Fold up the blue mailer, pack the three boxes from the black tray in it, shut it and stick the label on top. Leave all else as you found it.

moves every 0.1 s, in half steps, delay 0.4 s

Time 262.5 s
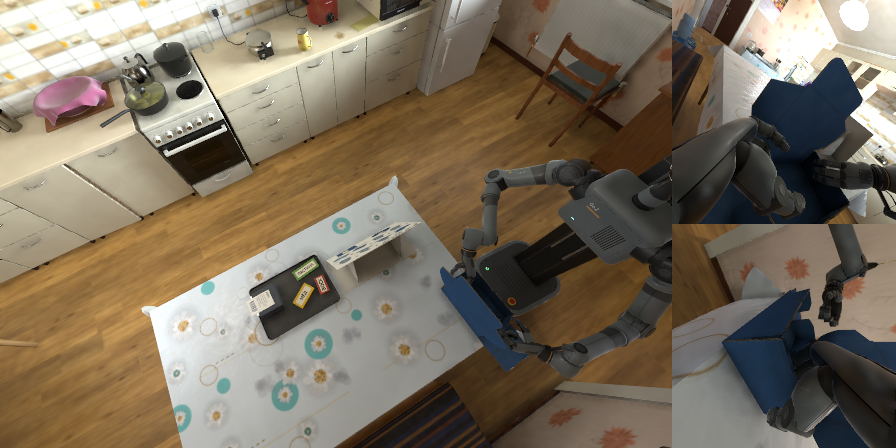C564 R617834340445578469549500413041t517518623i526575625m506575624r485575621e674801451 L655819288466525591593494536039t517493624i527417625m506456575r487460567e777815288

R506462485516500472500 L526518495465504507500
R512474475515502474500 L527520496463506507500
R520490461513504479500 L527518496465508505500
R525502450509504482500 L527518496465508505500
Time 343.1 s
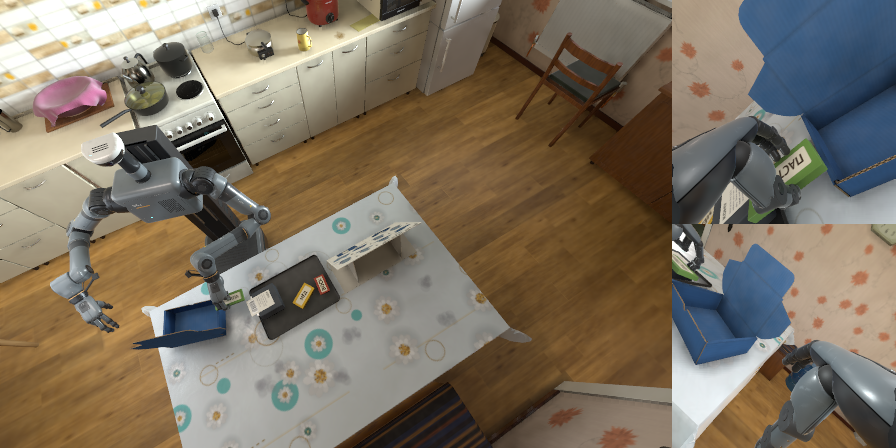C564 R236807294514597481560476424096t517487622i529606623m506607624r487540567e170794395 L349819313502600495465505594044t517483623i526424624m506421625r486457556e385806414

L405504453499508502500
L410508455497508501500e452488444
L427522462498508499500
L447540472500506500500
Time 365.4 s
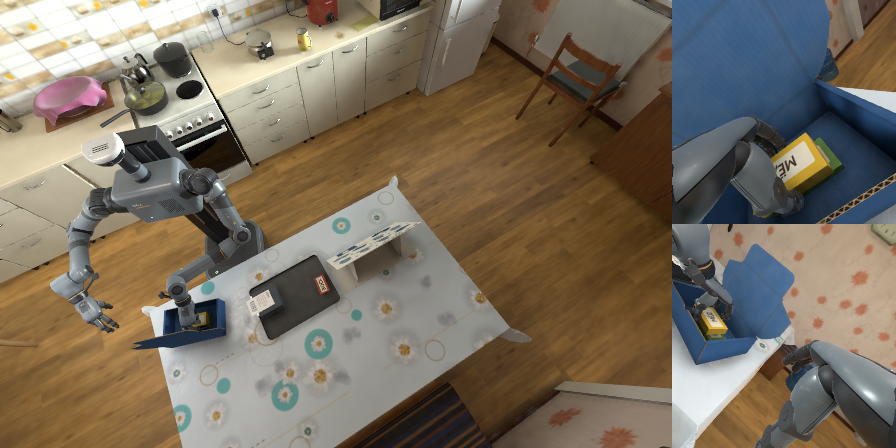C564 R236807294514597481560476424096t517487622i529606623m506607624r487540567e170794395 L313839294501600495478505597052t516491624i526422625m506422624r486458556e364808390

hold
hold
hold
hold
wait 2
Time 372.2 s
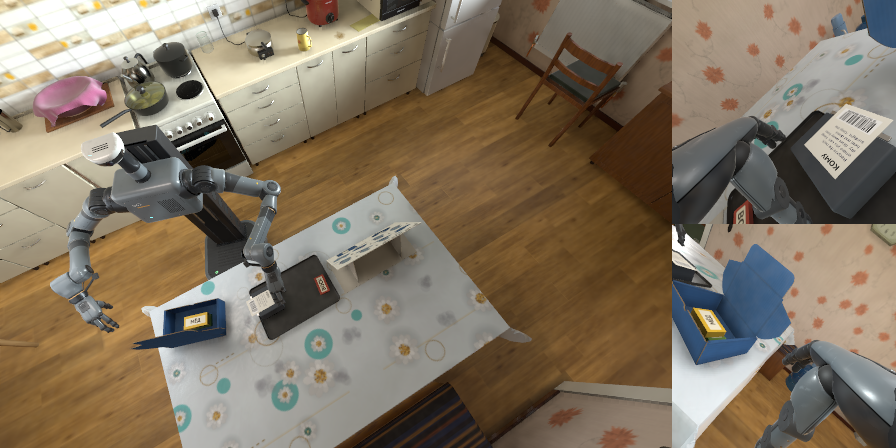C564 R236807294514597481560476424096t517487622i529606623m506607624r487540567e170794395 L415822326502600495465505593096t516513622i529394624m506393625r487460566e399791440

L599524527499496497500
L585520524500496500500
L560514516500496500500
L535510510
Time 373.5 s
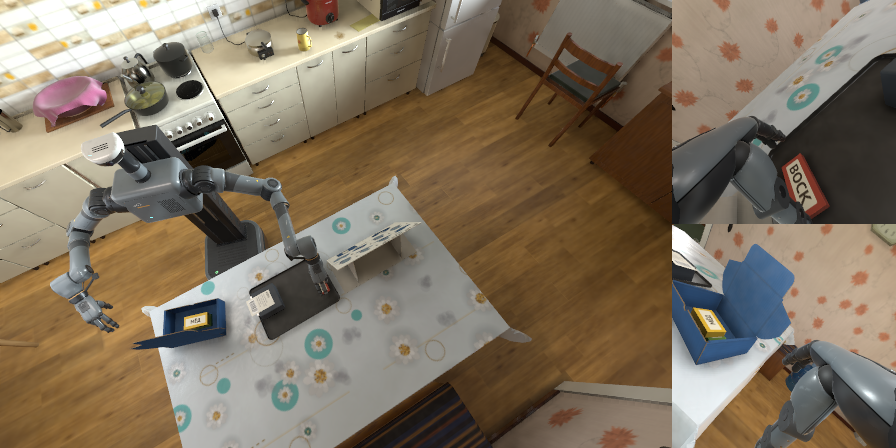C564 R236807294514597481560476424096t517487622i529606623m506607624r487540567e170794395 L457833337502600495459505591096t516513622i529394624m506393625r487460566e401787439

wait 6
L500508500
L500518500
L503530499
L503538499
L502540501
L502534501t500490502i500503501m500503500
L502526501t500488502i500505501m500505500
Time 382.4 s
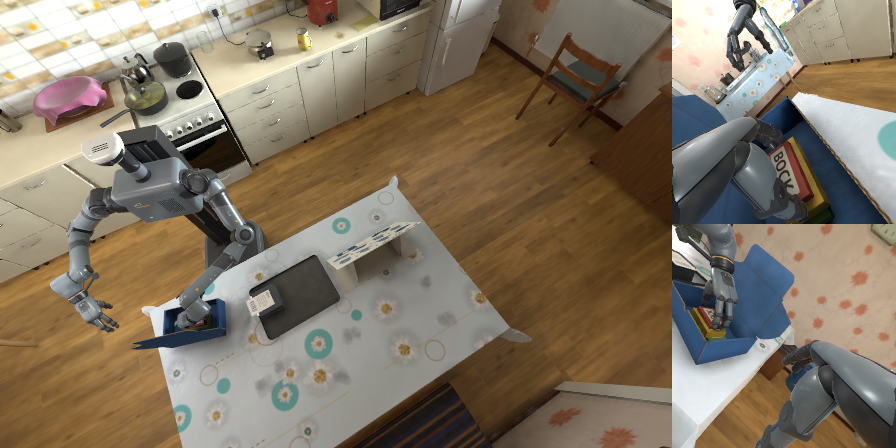C564 R235807294514597481560476424096t517487622i529606623m506607624r487540567e170794395 L313835296495600499597505522084t516501623i528400624m506400625r486457556e374793381

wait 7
R507502499499496502500t500505501i500497501m500498500 Lt502476500i500512502m500511500
R514504497497492503500t500514502i499489501m500492500 Lt501489501i500505501m500505500
R525508497493486506500t500518502i498484501m500487500 L502504501t500501500i500499500m500499500
R534512496490480509500t500515501m500487500
R541514495489476511500t500513500i499489500m500487500 L502502501t500502500i500499500m500499500
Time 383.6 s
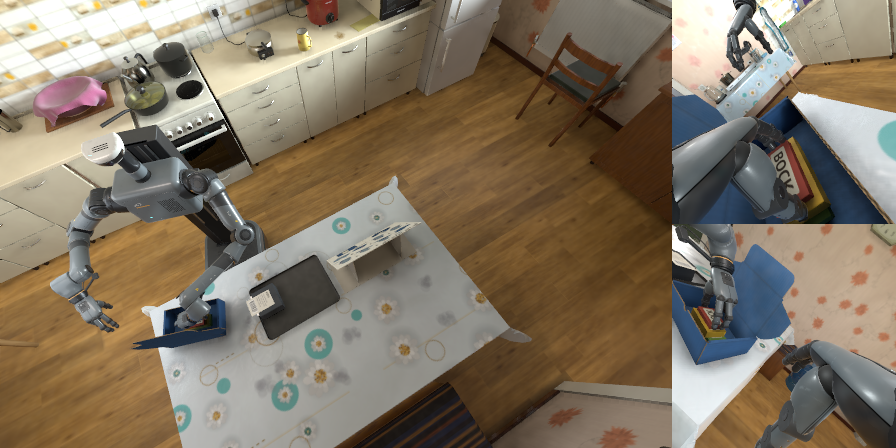C564 R235807294514597481560476424096t517487622i529606623m506607624r487540567e170794395 L313835296495600499597505522084t516501623i528400624m506400625r486457556e374793381

R542512493489474511500t500513500i499488500m500488500 L502498501i500498500m500498500
R541512495487474510500t500511500i499488500m500488500 L502488501t500503500i500498500m500496500
R543512496488474508500t500511500i499488500m500488500 L502478501t501510498i500496499m500495500r500502504
R542514498488474508500t500504500i500495500m500488500 L500462500m500497500r500503506
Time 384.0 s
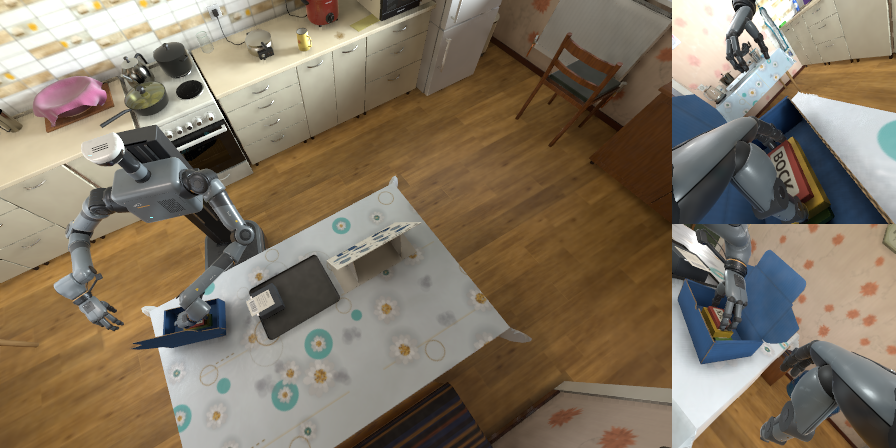C564 R240809293512597478569476431072t517504624i528591625m506595624r487540567e170793392 L313835296495600499597505522088t516503623i529398624m506398624r486457556e374793381

R543514496489474511500t500502500i500495500m500495500 L500448500499498502500t501495501i499506501m500504500r500502510
R543512496489474511500t500502500i500497500m500495500 L501442498497492503500t500484502i499512501m500510500
R543512496487474510500t500499500i500499500m500500501 L502442496495484502500t500482502i499515501m500512500
R542512498487474510500t500506499i500497500m500496500r500500499 L504444495491478505500t500487500i499512500m500512500
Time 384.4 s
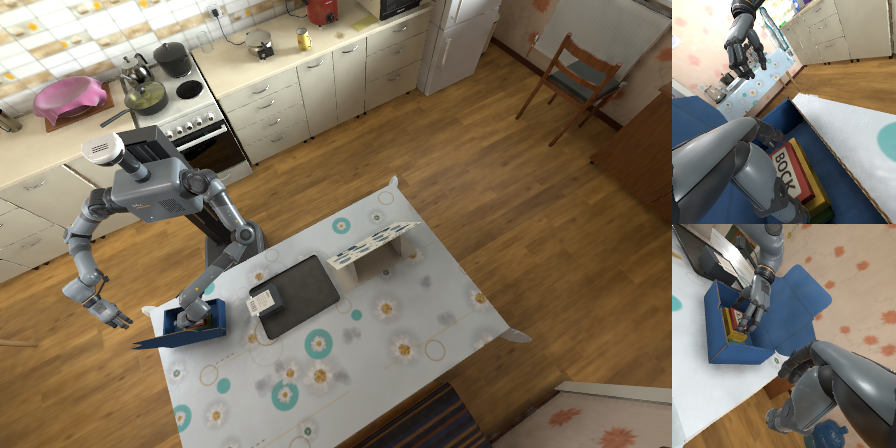C564 R249812292509595472582477448044t517518624i526576625m506580624r487540567e172793386 L314833296495600499597505522096t516507623i529395624m506394624r487458557e374792381

R542512498487474510500t500502500i500499500m500498500r500501500 L504446495491472507500t500489500i499512500m500512500
R543512496488474508500t500505499i500497499m500497499r500500499 L505450493491470507500t500487500i499512500m500512500
R541514495490474509500t499500500i500501500m500501500r500500501 L503450493489468506500t500486500i499511500m500512500
R541514495489474511500i500501500m500501500 L503450493489468506500i499512500m500512500
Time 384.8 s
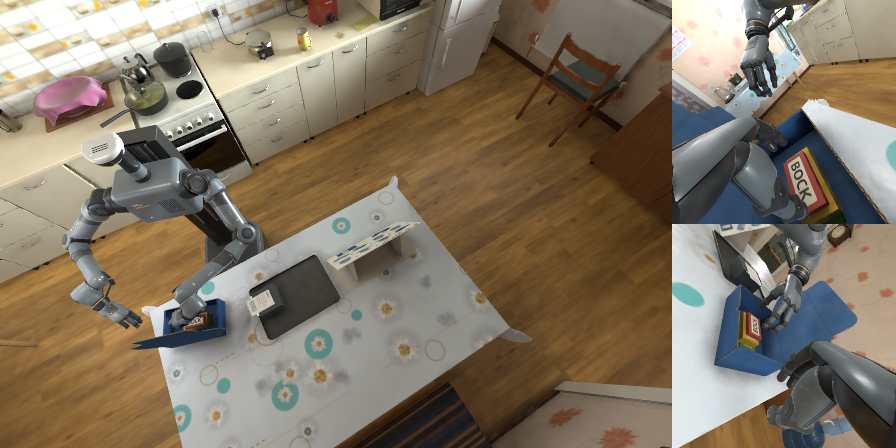C564 R259815290508593465592480467035t517520624i526572625m506572625r487540567e174792379 L314821295494600496596507528077t517498624i528406625m506402624r487460567e377790381

R541512495487474510500 L505452493489470506500t500498500i500505500m500512500
R543512496487474510500t500499500 L505450493488470508500t500498500i500505500m500505500
R542514498489476511500 L505448493488468508500t500502500i500501500
R540512497490476509500 L503450493489468506500t500495499i500504499m500501499r500500499
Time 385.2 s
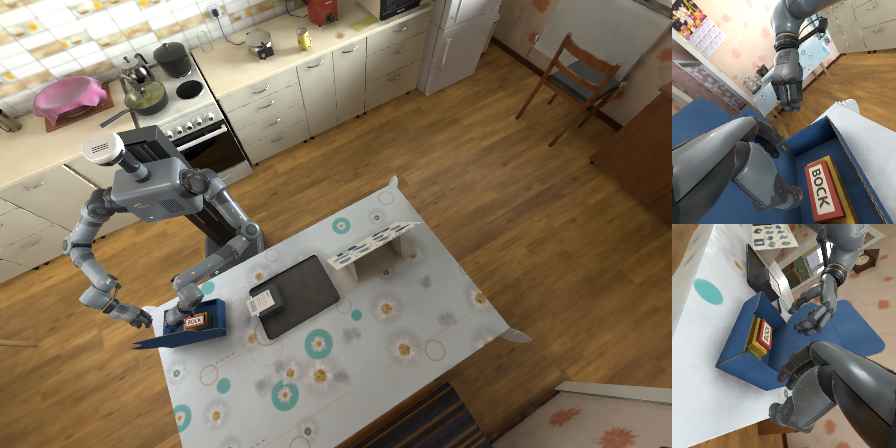C564 R268817289508591459598486488029t517524623i526570624m506570624r487540566e178792372 L315810293491599487587514548047t517483624i526421625m506418625r487460567e381791385

R536512495490476509500 L503450493489470506500t500498500i500501500m500502500r500500499
R527508496491482507500 L503450493489470506500t500496499i500503500m500502500
R518504499495490502500 L503450493489470506500t501492498i500504499m500504499r500500497
R508502501497494501500 L502450494489468506500t500501500i500499500m500501500r500500501
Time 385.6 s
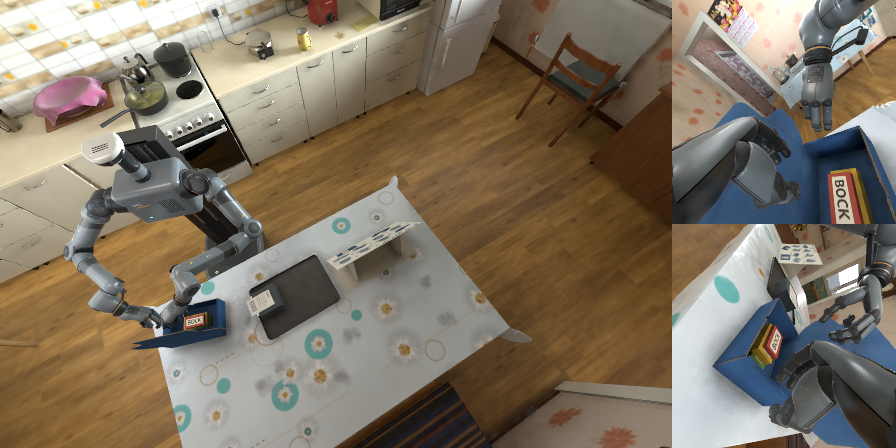C564 R277820288509587452600494507031t516523623i526571625m506571624r487540567e183792365 L316799292490597477572523565034t517479624i526428625m506427625r487460567e382792388

L500450494489468506500
L501450492489468506500
L501450492489470506500
L505454489489470506500
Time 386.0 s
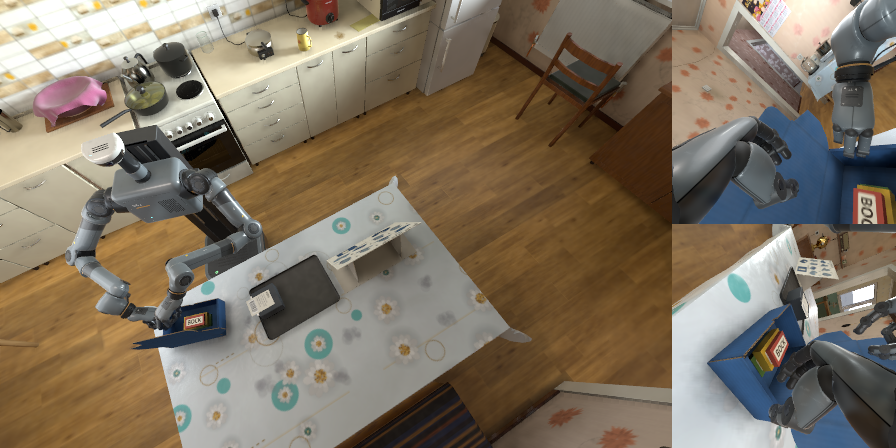C564 R283822287511585448598500520031t517523623i526571625m506571624r487540567e187791360 L316789290491594468556531576029t517475623i526431625m506429624r487460566e381793387

L506460485489468506500
L507470477489468506500
L508480471490470504500
L509486467490470504500
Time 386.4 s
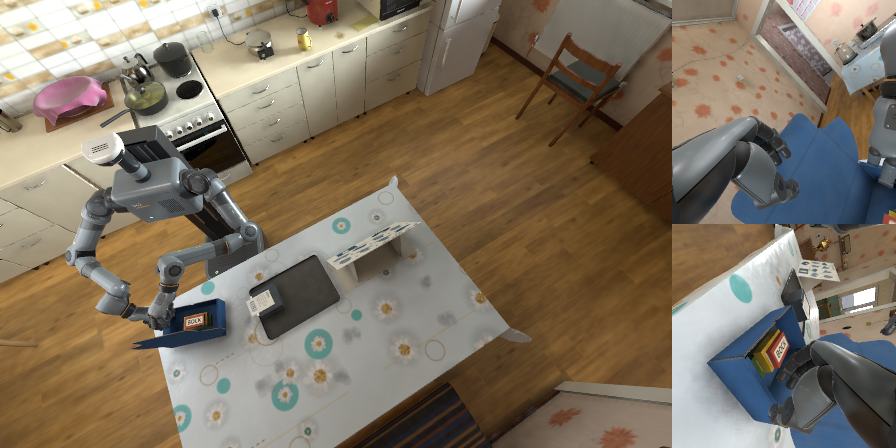C564 R283822287512585448598500522031t517523623i526571625m506571624r487540567e187791360 L317777287496591458532541585031t517477623i526429625m506430624r487460567e377794384

L512486466489468506500
L512486466489470506500
L509486467489472506500
L506490474492478503500
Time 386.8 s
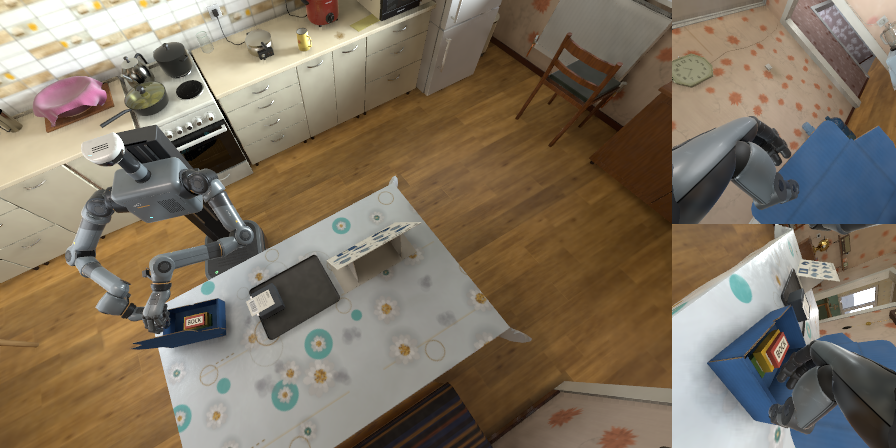C564 R283822287512585448598500522031t517523623i526571625m506571624r487540567e187791360 L319770282502587451510549587031t517477623i526429625m506430624r487460567e372793380

L504494484495486502500
L502498494
hold
hold
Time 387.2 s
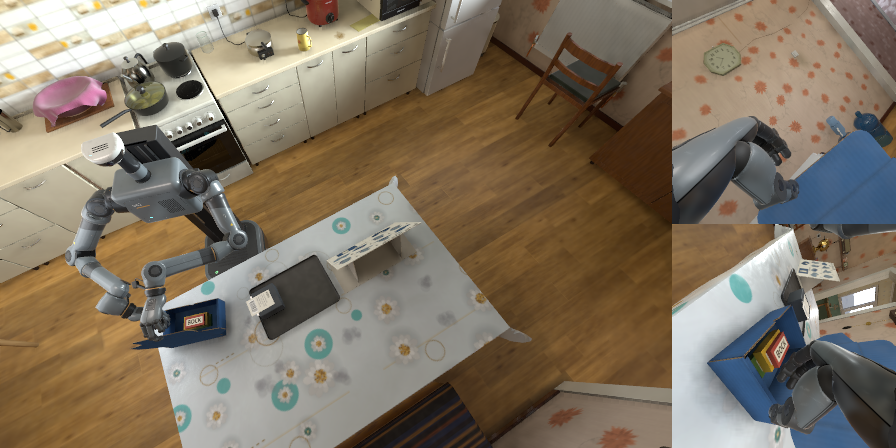C564 R283822287511585448598500522031t517523623i526571625m506571624r487540567e187791360 L321767276509584446491555583031t517477623i526429625m506430624r487460567e365792375

hold
R500508500 L500508500
R500518500 L501518503
R500532500 L502532505
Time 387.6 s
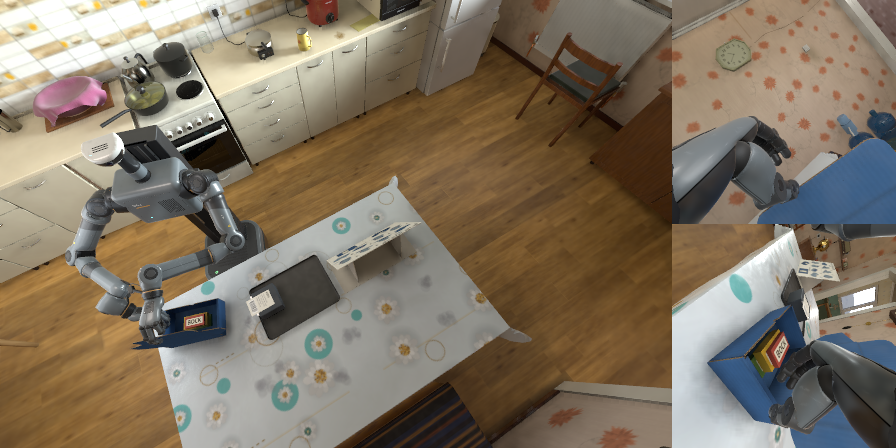C564 R283822287512585448598500522031t517523623i526571625m506571624r487540567e187791360 L322766273512582444482557580031t517477623i526429625m506430624r487460567e363792374

R502542501t500502500i500498500m500497500 L504542506t500498500i500503500m500502500e511518520
R502538501t500504500i500495500m500495500 L503540503t500496500i500505500m500504500e510514517
R500530500t500504500 L501532503t500496500m500504500
R499516502t500504500i500495500m500495500 L501518503t500496500i500505500m500504500
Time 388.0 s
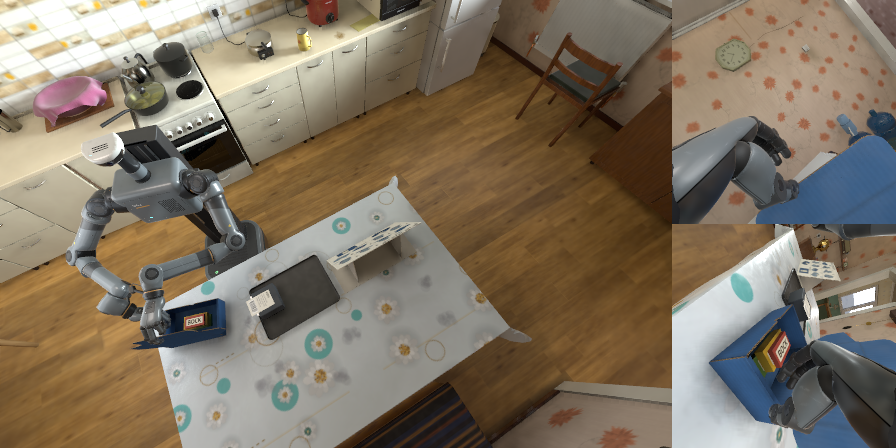C564 R283823287512585448598500522031t517523623i526571625m506571624r487540567e187792361 L322767273512582444483557580031t517477623i526429625m506430624r487460567e364793374

R499506502t500503500i500495500m500495500 L501508503t500496500i500505500m500504500
R500500500t500503500i500495500m500495500 Li500505500m500504500
Rt500503500i500495500m500495500 L500502500t500496500i500505500m500505500
Rt500504500i500495500m500495500 Lt500496500i500505500m500505500
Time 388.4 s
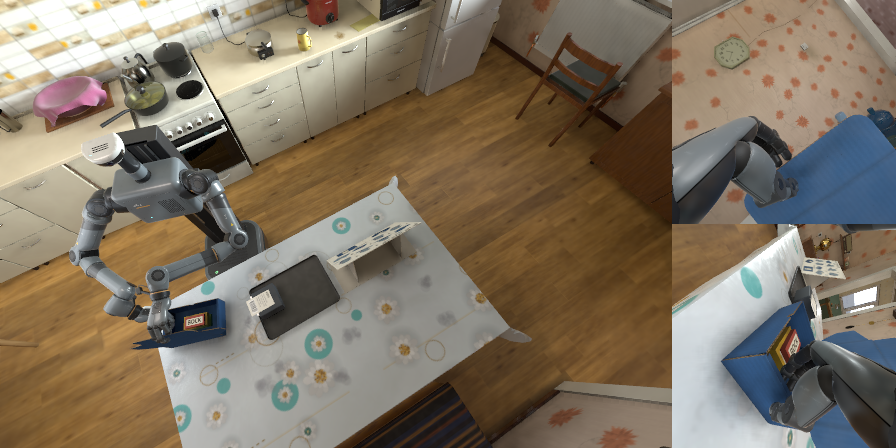C564 R284832287511585448598500522024t517526623i525567625m506567624r487540567e188794362 L323775274512582444482557580024t517474623i525433625m506433624r487460567e365796378

Rt500504500i500495500m500495500 Lt500496500i500505500m500505500
Rt500504500i500495500m500495500 Lt500496500i499505500m500505500
Rt500504500i499494500m500499500 Lt500496500i499506500m500505500
Rt500501500i500498499m500499499r500500499 Lt500501500i500501500m500505500
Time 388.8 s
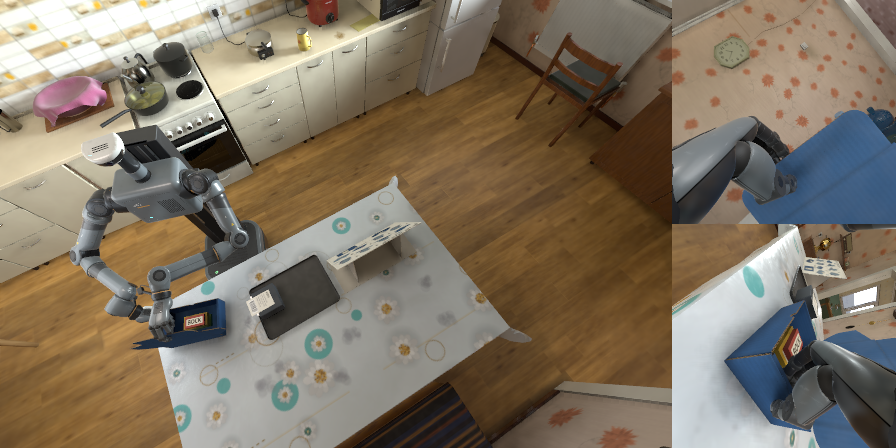C564 R284833287512585448598500522016t517529623i525562625m506562625r487540567e188795362 L323777274512582444482557580016t517470623i525438625m506437624r487460567e366797379

Rt501510497i500495497m500495497r500500498 Lt500499500i500502499m500502500
Rt502519493i499490495m500490495r500500497 L500502500t501489497i499507497m500503498r500500499
Rt503525490i499487495m500487494r500500497 Lt502479493i499511496m500507496r500500497
Rt503523490i499487495r500500497 Lt503473489i499514495m500510494
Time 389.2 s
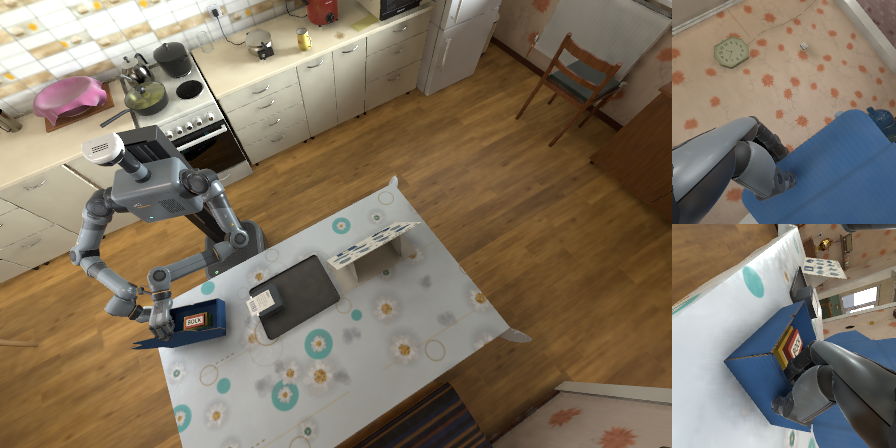C564 R284833287512585448598500522007t517533624i524557625m506557625r487540567e188795362 L323777274512582444482557580006t517466624i524444625m506444625r487460567e366797379

Ri499487495r500500497 Lt503475489m500510494r500500497
Rr500500497 Lt504475490i499513495m500511494r500500497
Rt503523491r500500497 L501502498r500500497
L502502496498498499500r500500497
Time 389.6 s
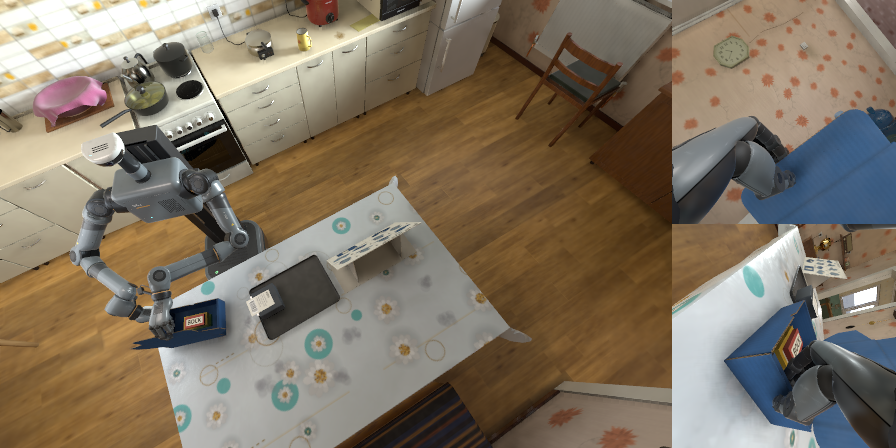C564 R284833287512585448598500522004t516535623i524556624m506556624r487540564e188795362 L323777274512582444482557580002t517464623i524446624m506446624r487460566e366797379

Rr500501497 L502504490496498498500
L503506486493500497500r500500497
L503510493483500495500
Rr500501499 L501516503473500493500
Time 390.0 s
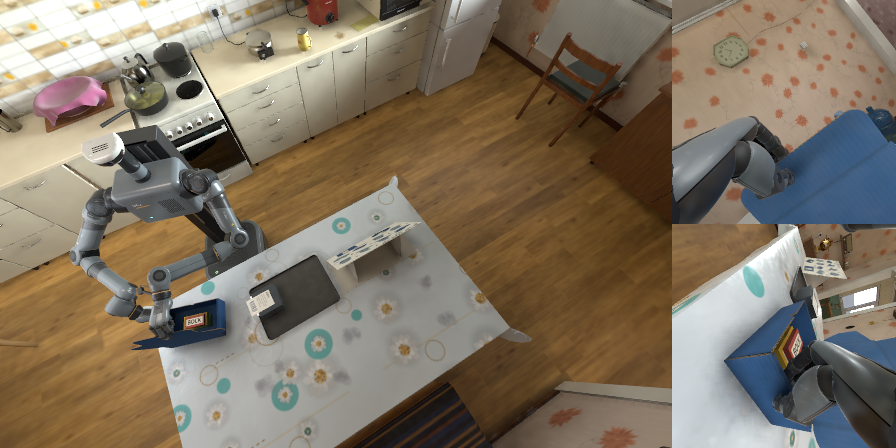C564 R284833287512585448598500522004t516535623i524556624m506556624r487540561e188795362 L323777274512582445482557580000t516463623i524447624m506447624r487460562e366797379

L499526513467500491500r500499499
L498536516464500492500
L497548518463500491500e518532551
L498556516463500489500t503478490i499514494r500499499
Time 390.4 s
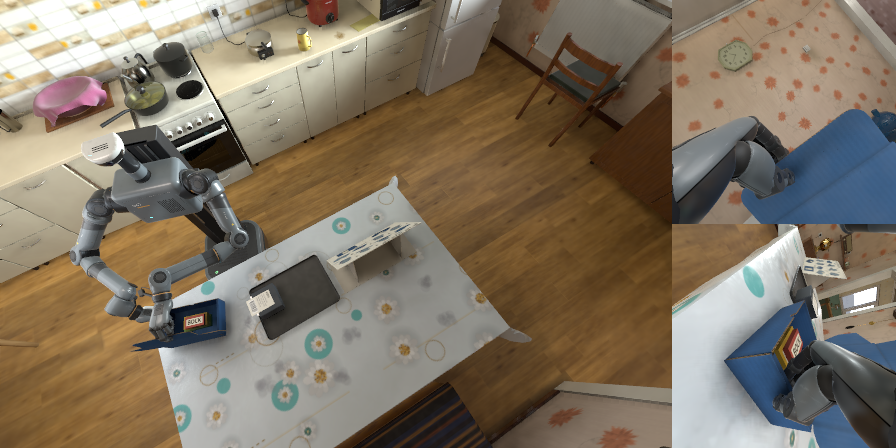C564 R284833287512585448598500522004t516535623i524556624m506556624r487541558e188795362 L323777272514579440483562577000t516463623i524447625m506447624r487460558e366798380

L498558514463502489500
L497558512464502492500t503481492i499515494m500514493r500499499
L499558508464500492500
Rt503518493i499490496m500491495r500501499 L499558502467500491500
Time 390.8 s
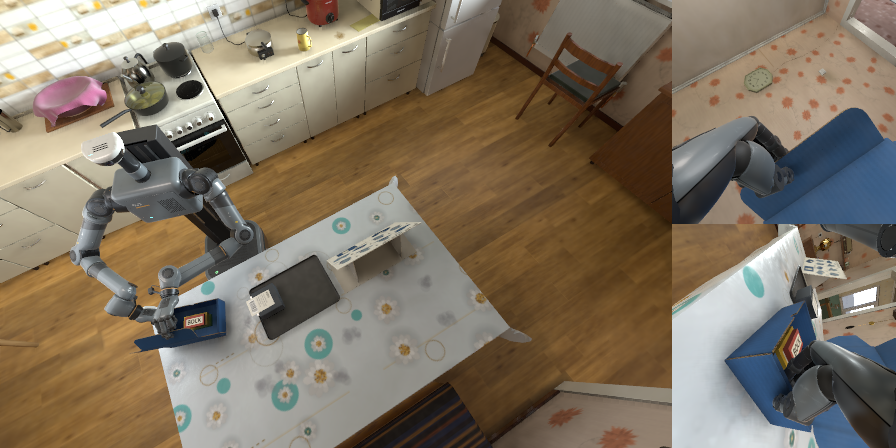C564 R284833287512585448598500522004t516535623i524556624m506556624r487542557e189795362 L322780275518559422486580558000t517460622i524446625m506446624r487459558e369804389

Rt501506498i500497499m500497499r500500499 L499550502471502492500t504479490m500511494
Rt500499500i500501500m500501500r500499500 L499538508478502495500
Rt500499500i500501500m500501500r500499501 L495514522498502499500
Rt500499500i500502500m500502500 L491490533518500503500t502482493i499510496m500509496
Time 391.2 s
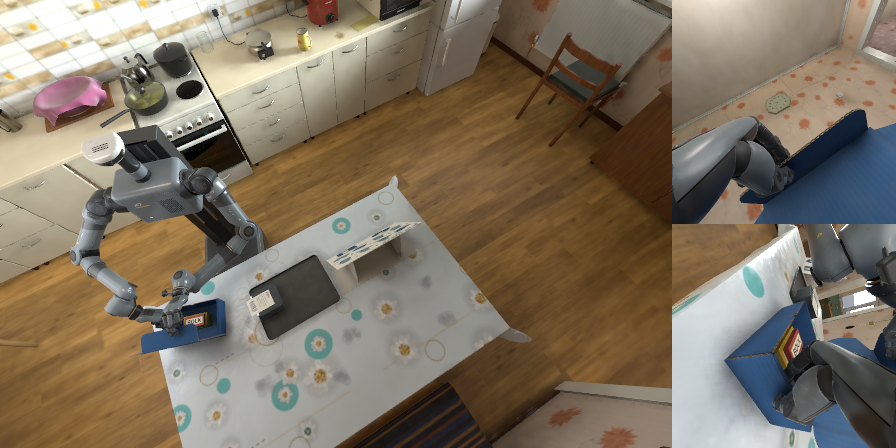C564 R284833287512585448598500522004t516535623i524556624m506556624r487542557e188795362 L322789278521534408492594533000t517461623i524447625m506447624r486458556e371808395

Rt500498500i500502500m500502500 L491478537527500507500t501494498i500503499m500503499e506514533
Rt500495500i501507500m500507500r500500501 L491474533527500507500t500501500i500499500m500499500
Rt500489500i501512500m500512500r500499505 L493478523522500505500t500501500m500498500
Rt500492500r500498506 L495486511514500503500t500501500i500498500m500497500
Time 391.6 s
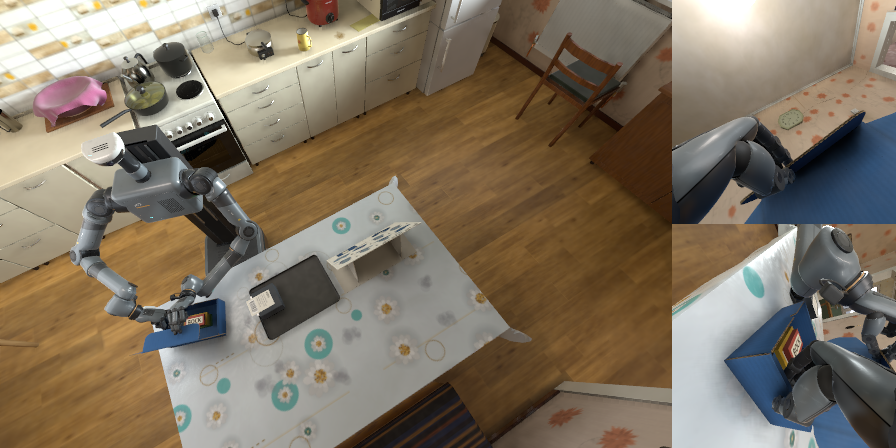C564 R284833287512585448598500522008t516533623i524558625m506557625r487542557e188795362 L321794280522518404496598518000t517462623i524447625m506447623r486457556e372807396

R500496500r500499506 L498488506510500502500t500502500i500498500m500497500
R500490500r500500504 L498490506510500502500t500506500i501493499m500494500r500501502
R500474500r500500503 L497488512508500501500t500511500i501486499m500489500r500501505
R500458500501502498500t500498501i500502500m500502500 L496484520507500503500t500512500i501484499m500488501r500501505
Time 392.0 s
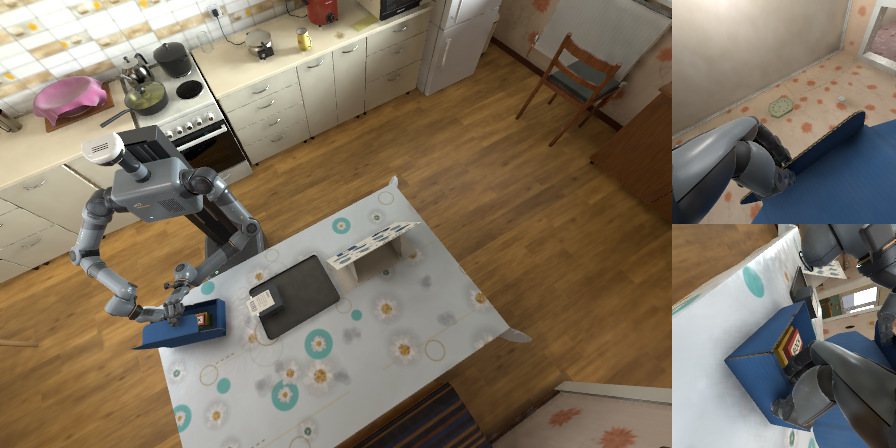C564 R283833287512585448598500522016t516530623i525562625m506562625r487542558e188795362 L320789287521534408493594533001t517464623i524446625m506446624r486457556e372810401

R498452499506504496500t500495501i500504500m500504500 L495476535506500502500t500508500i501489500m500491501r500501506
R495456496509508495500 L495470543506500502500t500501500i500499500m500498500r500501505
R490466492515514489500 L510474539508502507500t500504500i500498500m500495500r500501504
R485480490519520484500 L533480526511504515500t500505500i500497500m500495500e520498525
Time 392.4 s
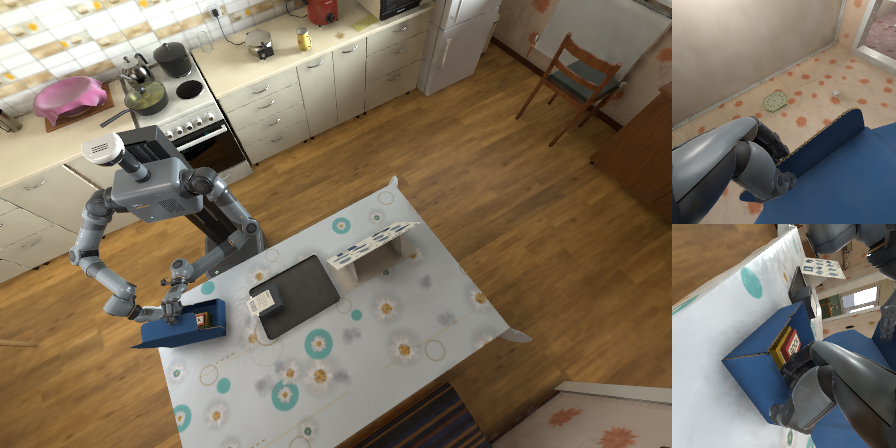C564 R283830287511585448598500522031t516523623i526571625m506570625r487540565e188794362 L319787289520542412491591542015t517469623i525438624m506438624r487458559e371811402

R483486489522524483500 L555486514514506523500r500500501e533492531
R485488490522524483500 L572488503517508528500r500500501e538488533
R485488490524524484500 L578490499518508531500e540484534
R483490489524522484500 L579492497515508532500e540480534
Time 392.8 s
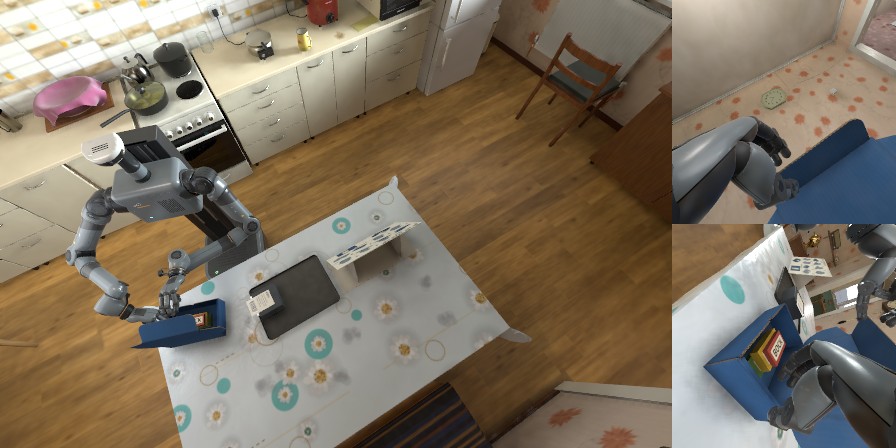C564 R282821286513587453599494516039t516519624i526574625m506574625r487540566e187791361 L319782297518548414489588546030t517476623i526429624m506430624r487460565e372812406

R483488489523522481500 L579494497515508532500
R481488488523524481500 L577496497518510531500
R480490490522524483500 L568504493518510531500
R482490491522524483500 L557514488518508531500
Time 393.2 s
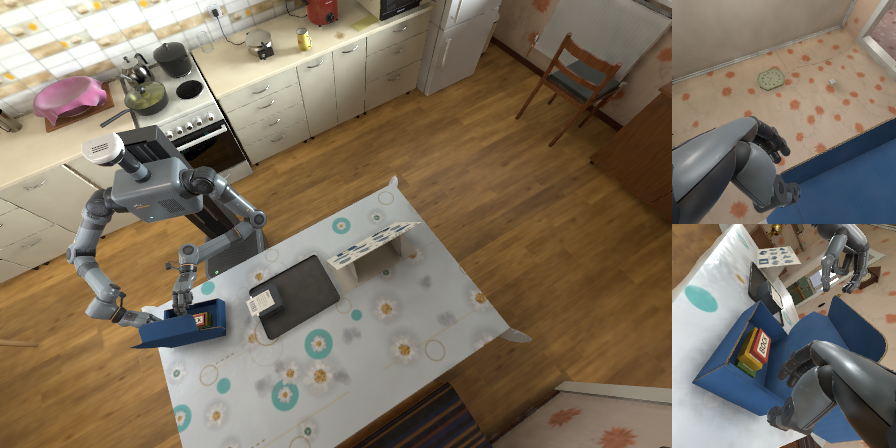C564 R279818284517592466598480495039t516519624i526575625m506574625r487540566e186792363 L333779298502560420475578558039t517481623i526425624m506425624r487460567e380809413

R483490489522524483500 L546524482518508531500
R483488489522524483500 L539532479518508531500
R482490491525522482500 L538536476518508531500
R482490491525522482500 L538536476518508531500
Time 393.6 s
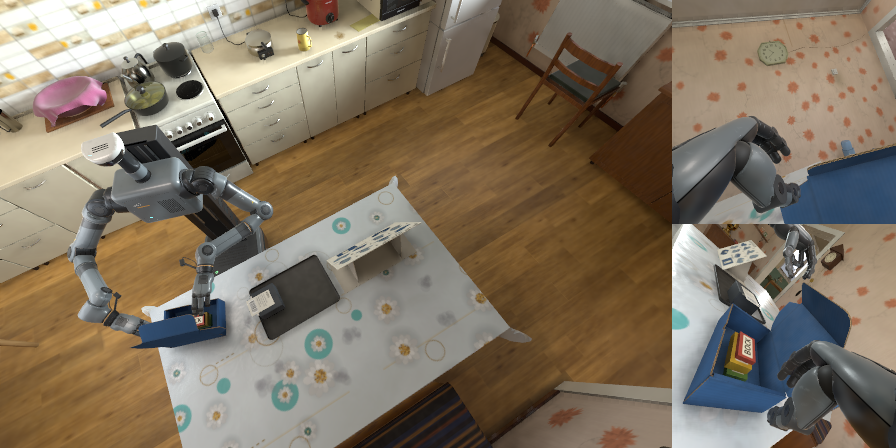C564 R275816282526594479592469474039t516519624i526575625m506574625r487540566e185794365 L349780298480568429463562569039t517481623i526425624m506425624r487460567e388804419

R481490488522524483500 L538538476518510531500e525466497
R482490491522524483500e501514513 L535538477516510530500e526464495
R482490491522524483500 L537538478518508531500e523466490
R482490491522524483500 L537538478518508531500
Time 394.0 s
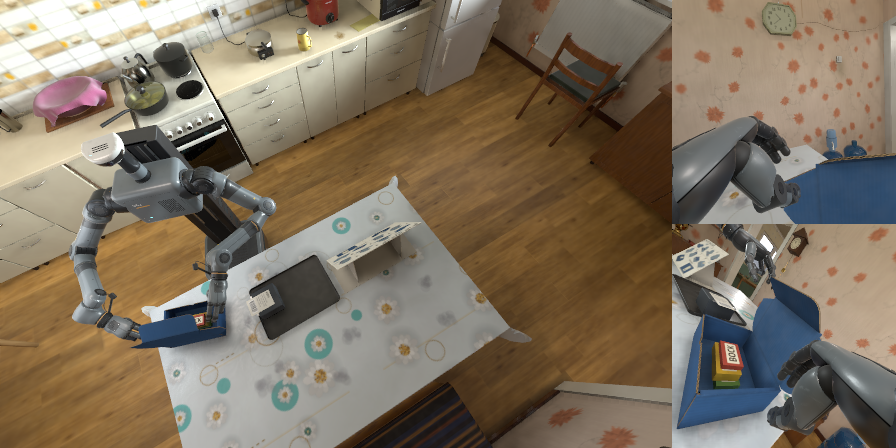C564 R272813281536593490581464453039t516519624i526575625m506574625r487540566e184795367 L357786293460570440456542579039t517481623i526425624m506425624r487460567e393799421

R482490491523524481500 L535536477518508529500
R482490491523522481500 L532534479517508528500
R482490491524522484500 L526526485511506522500
R482492491524524484500 L516516492507504514500
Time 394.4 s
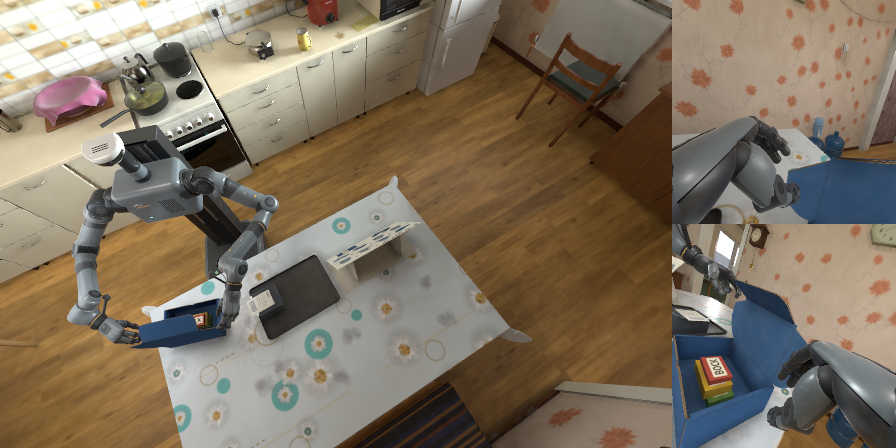C564 R268811279547588498565464434039t516519624i526575625m506574625r487540566e184797370 L364795289440565453454520587039t517481623i526425624m506425624r487460567e398792419

R482490491523524481500
R486488488522524483500
R492490477522524483500
R499488465523524481500
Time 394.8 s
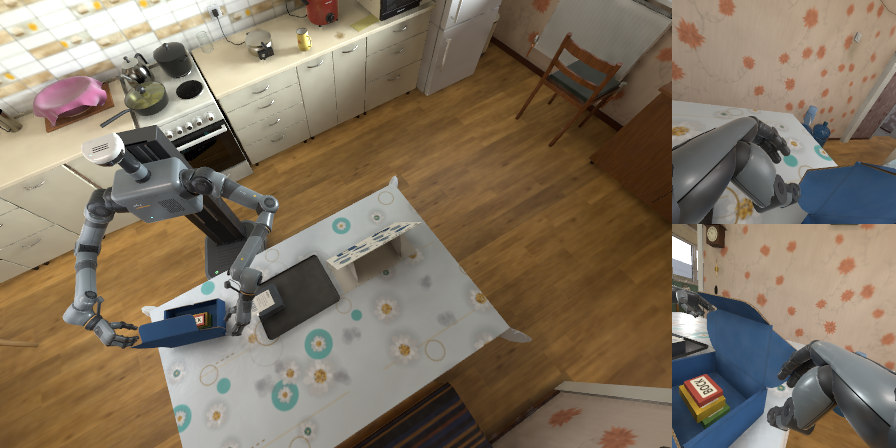C564 R265808277559581504548469418039t516519624i526575625m506574625r487540566e184799372 L370801284425556464457502591039t517481623i526425624m506425624r487460567e400787415

R504488458522524483500
R507486455522522483500
R507488455522522483500
R506488457521522485500 L500500500
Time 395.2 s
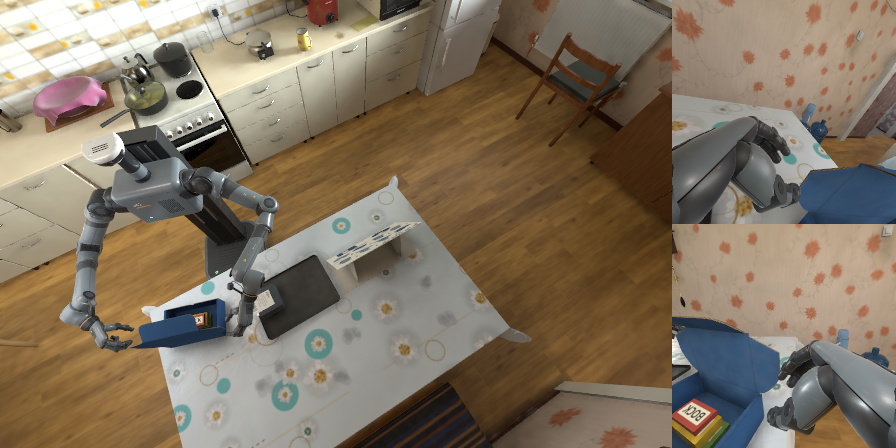C564 R262806274570571505528479406039t516519624i526575625m506574625r487540566e185801373 L371802284424555466458499591039t517481623i526425624m506425624r487460567e400787414

R506492470515516489500
R504494480509510493500
R501498492503506497500
R499498497
